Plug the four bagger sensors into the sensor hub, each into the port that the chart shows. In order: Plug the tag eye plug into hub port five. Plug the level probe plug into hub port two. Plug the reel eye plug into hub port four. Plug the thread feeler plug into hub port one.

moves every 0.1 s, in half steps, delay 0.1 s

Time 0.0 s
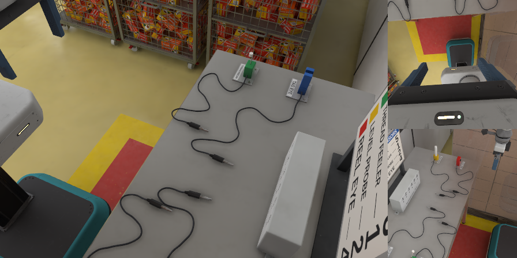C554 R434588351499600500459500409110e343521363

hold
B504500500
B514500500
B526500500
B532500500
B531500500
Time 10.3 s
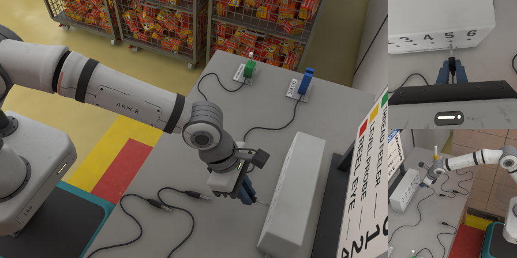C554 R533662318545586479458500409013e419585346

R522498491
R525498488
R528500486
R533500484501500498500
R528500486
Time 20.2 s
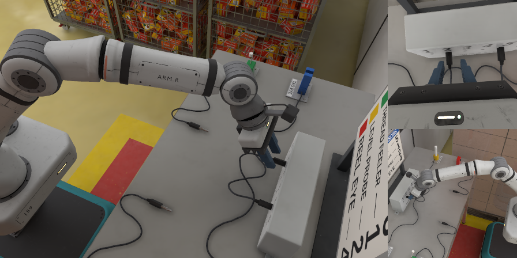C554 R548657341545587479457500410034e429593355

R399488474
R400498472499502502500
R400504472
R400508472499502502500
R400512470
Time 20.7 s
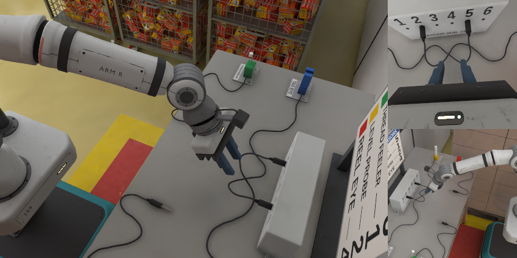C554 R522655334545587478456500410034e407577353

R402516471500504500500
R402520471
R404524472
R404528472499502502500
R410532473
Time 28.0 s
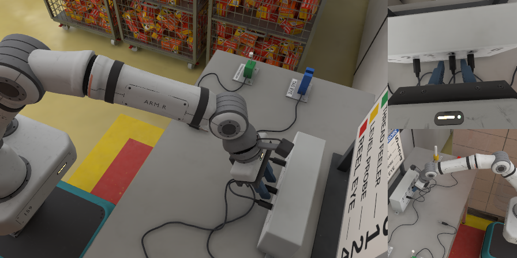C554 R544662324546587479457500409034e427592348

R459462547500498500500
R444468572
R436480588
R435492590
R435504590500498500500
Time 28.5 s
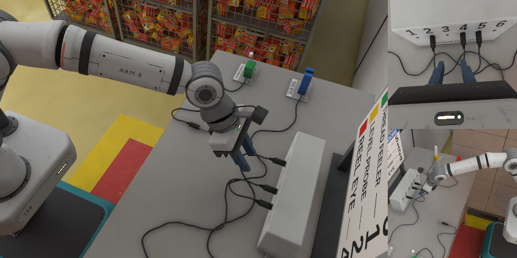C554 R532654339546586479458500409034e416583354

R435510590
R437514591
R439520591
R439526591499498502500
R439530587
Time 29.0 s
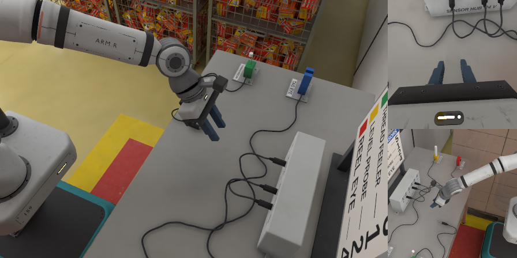C554 R516658362547586479459500409034e403576362

R443536582
R450540574502498501500
R462534555
R476526534
R488516517
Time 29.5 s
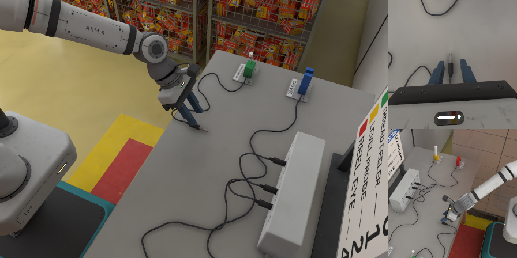C554 R504666380547586480461500408034e397573367

hold
hold
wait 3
R501498498
hold
hold
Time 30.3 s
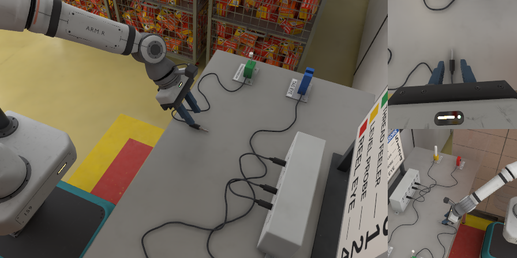C554 R503668381546586480461500408034e397573368

hold
R501518503499506502500
R501538504499510502500
R502550505499510502500
R499546502500510500500
R499532502
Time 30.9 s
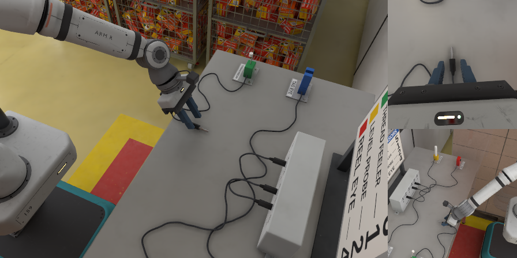C554 R503675382544587477455499411034e401575370

R499522502
R498510499
hold
hold
R498502499500500500466
hold
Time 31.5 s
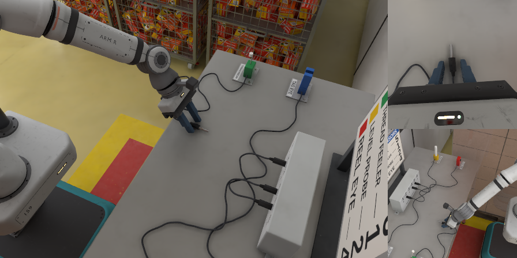C554 R503679382544586476454500411034e403577371

hold
hold
hold
R502502501502500501500
R502498501
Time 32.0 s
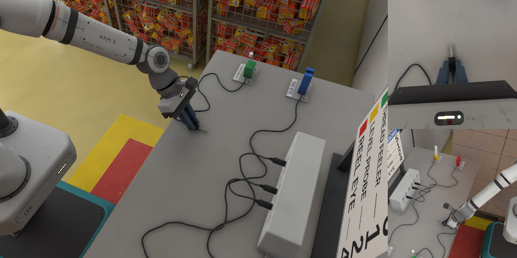C554 R503679382544586476454499411014e403577371

R504482499
R508460494
R522436484500498500500
R541426472
R560434459500498500500
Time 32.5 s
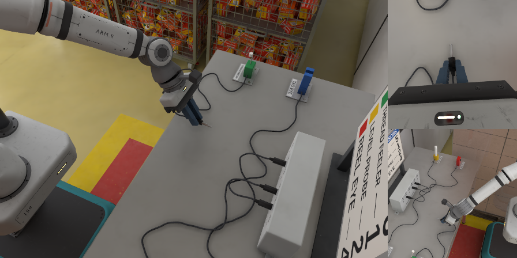C554 R506670380544587477454500411013e401576370

R571450452500498500500
R579466449500496500500
R584478446
R586488445499498497500
R586498447499498497500
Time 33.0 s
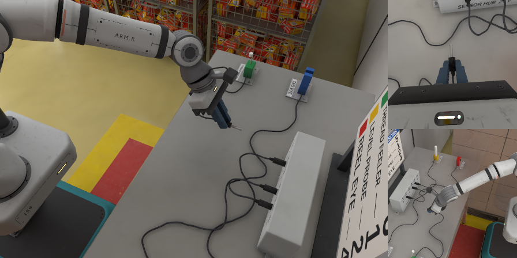C554 R525660367544587478456500410013e410580366

R582506452
R576512456500498500500
R560514468
R539512479
R518506491499500497500
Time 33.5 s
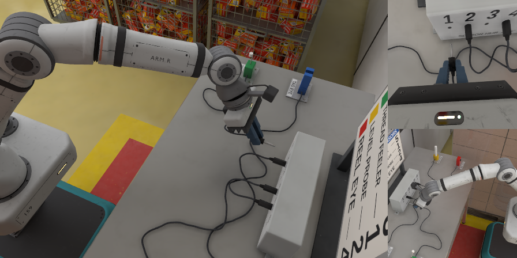C554 R544662357544587479457500410013e426591362

hold
hold
R500498500
R503498499
R515496493
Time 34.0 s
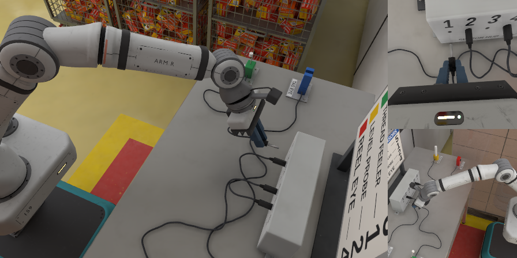C554 R545663356545587478458500409013e428592362

R528494486
R530498485
R523500489
R518498491
R518498489
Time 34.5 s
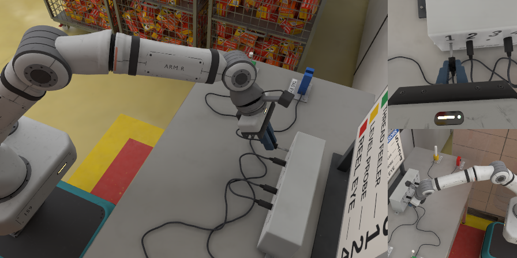C554 R551662353545587478458499409013e433597361

R523500487
R528500486
R530498485
R533498484499500497500
R528498486
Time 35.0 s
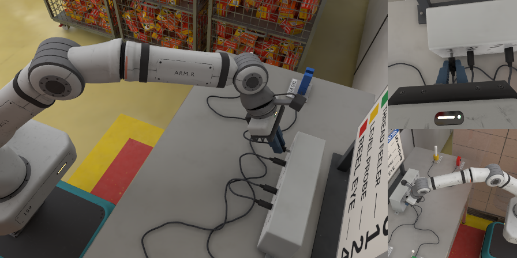C554 R556662351543588479457499410014e438603360

hold
R503498499
R495498502
R492498504
hold
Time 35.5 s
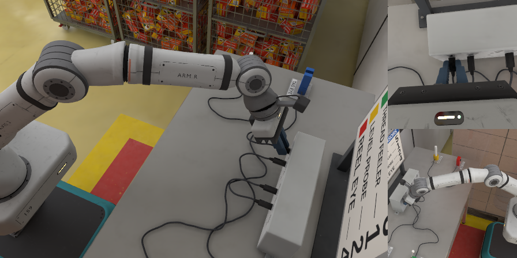C554 R558662350546586478458500409013e439604360

hold
R493498502501500503521
hold
hold
hold
hold
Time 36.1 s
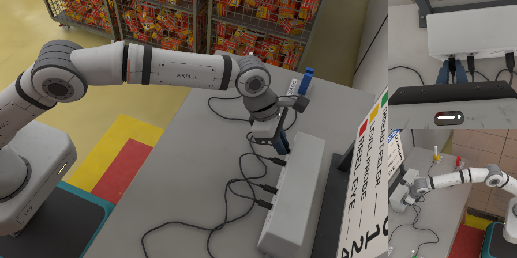C554 R558662350546586479458500409013e438603360

hold
hold
R499500502
R499496502
R495478502
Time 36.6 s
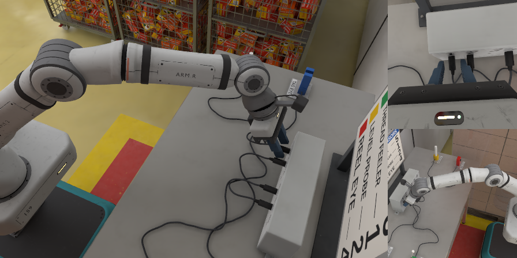C554 R557662350545587479458500409034e438603360

R487458506
R475436512
R462428519
R450430523
R445438526
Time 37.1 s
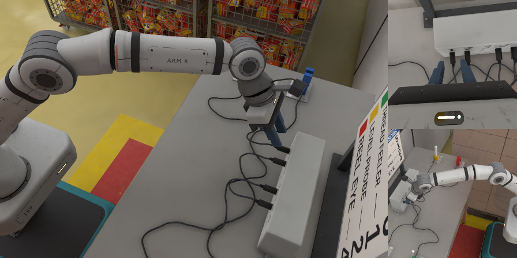C554 R553651353545587479458500409034e433598361

R448450522
R457464519
R475482511
hold
R500500500
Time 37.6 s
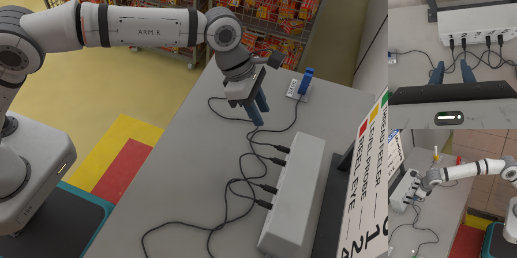C554 R541639358545587479458500409034e422587362

hold
hold
hold
hold
hold
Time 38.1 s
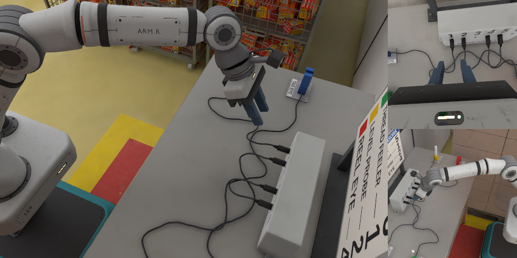C554 R542639358545587479458500409034e422588362

hold
hold
hold
hold
hold
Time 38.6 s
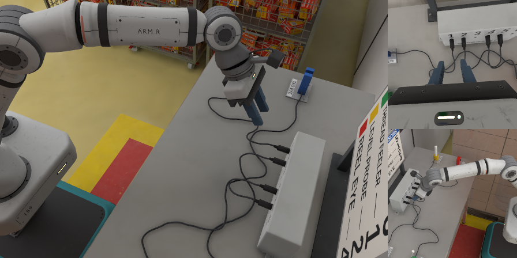C554 R542639358545587479458500409034e422588362

done
